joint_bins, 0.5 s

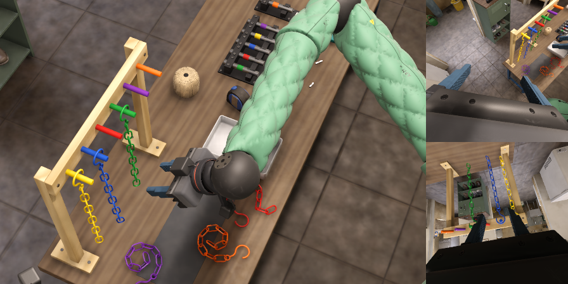R joints 107 40 -87 125 -122 93 -92, 729 -84 431, 76 -7 -64, 9 100 0, 50. L joints 89 50 -44 102 -91 88 -13, 796 267 621, 56 -47 -68, -81 -51 -31, 110. Torso joints 629. Camera 417 520 1665, 17 -50 -85, -95 -32 0

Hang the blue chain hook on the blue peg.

128 128 129 130 129 129 129 117 128 128 128 128 128 128 128 255 128
